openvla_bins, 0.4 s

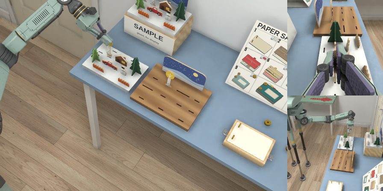R -151 -235 1457, 69 69 20, -54 68 -49, 3. Base. Camera 1201, 5 -55 -83

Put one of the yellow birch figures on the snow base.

128 130 131 128 128 128 0 128 128 128
